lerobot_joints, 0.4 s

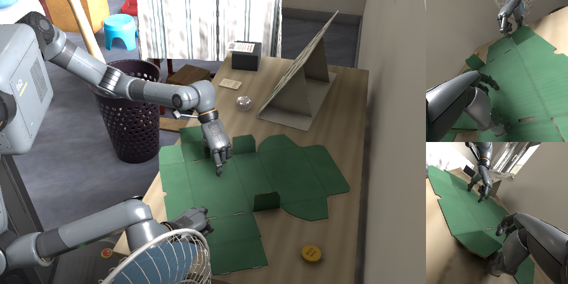R joints -3 28 3 112 64 -61 -39, 542 -261 21, 26 23 -94, 69 64 35, 21, tips 17 20 108, 26 72 109, 6 44 75, -13 40 67. L joints 34 20 -33 90 48 -71 -21, 598 13 18, 1 0 -100, -46 89 0, 47, tips 16 -4 122, 28 -91 124, 6 -44 75, -13 -40 67. Torso joints 647. Base. Camera 565 -964 926, 2 76 -64, 100 -4 -2
{"right_j1.pos": -2.8, "right_j2.pos": 28.2, "right_j3.pos": 3.4, "right_j4.pos": 112.4, "right_j5.pos": 63.7, "right_j6.pos": -61.3, "right_j7.pos": -39.1, "right_grip.pos": 22, "right_thumb_x.pos": 17.4, "right_thumb_y.pos": 20.3, "right_thumb_z.pos": 107.7, "right_index_x.pos": 26.3, "right_index_y.pos": 71.9, "right_index_z.pos": 108.6, "right_middle_x.pos": 5.6, "right_middle_y.pos": 43.7, "right_middle_z.pos": 75.0, "right_ring_x.pos": -13.1, "right_ring_y.pos": 40.2, "right_ring_z.pos": 66.9, "left_j1.pos": 33.8, "left_j2.pos": 19.7, "left_j3.pos": -33.0, "left_j4.pos": 90.1, "left_j5.pos": 48.4, "left_j6.pos": -70.5, "left_j7.pos": -20.6, "left_grip.pos": 49, "left_thumb_x.pos": 15.8, "left_thumb_y.pos": -3.5, "left_thumb_z.pos": 122.5, "left_index_x.pos": 27.6, "left_index_y.pos": -90.7, "left_index_z.pos": 123.5, "left_middle_x.pos": 5.6, "left_middle_y.pos": -43.7, "left_middle_z.pos": 74.6, "left_ring_x.pos": -13.1, "left_ring_y.pos": -40.5, "left_ring_z.pos": 66.9, "t1.pos": 646.5, "forward.pos": 0.0, "left.pos": 0.0, "turn_left.pos": 0.0}

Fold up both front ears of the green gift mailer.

{"right_j1.pos": -0.3, "right_j2.pos": 28.2, "right_j3.pos": -0.9, "right_j4.pos": 118.9, "right_j5.pos": 54.6, "right_j6.pos": -66.3, "right_j7.pos": -27.0, "right_grip.pos": 22, "right_thumb_x.pos": 17.5, "right_thumb_y.pos": 20.6, "right_thumb_z.pos": 107.4, "right_index_x.pos": 26.0, "right_index_y.pos": 72.4, "right_index_z.pos": 108.4, "right_middle_x.pos": 5.6, "right_middle_y.pos": 43.6, "right_middle_z.pos": 74.3, "right_ring_x.pos": -13.1, "right_ring_y.pos": 40.2, "right_ring_z.pos": 67.0, "left_j1.pos": 32.5, "left_j2.pos": 20.0, "left_j3.pos": -32.8, "left_j4.pos": 89.4, "left_j5.pos": 48.9, "left_j6.pos": -69.1, "left_j7.pos": -22.1, "left_grip.pos": 58, "left_thumb_x.pos": 18.1, "left_thumb_y.pos": 6.0, "left_thumb_z.pos": 121.9, "left_index_x.pos": 27.6, "left_index_y.pos": -88.6, "left_index_z.pos": 123.5, "left_middle_x.pos": 5.6, "left_middle_y.pos": -44.6, "left_middle_z.pos": 74.8, "left_ring_x.pos": -13.1, "left_ring_y.pos": -40.5, "left_ring_z.pos": 67.0, "t1.pos": 645.6, "forward.pos": 0.0, "left.pos": 0.0, "turn_left.pos": 0.0}
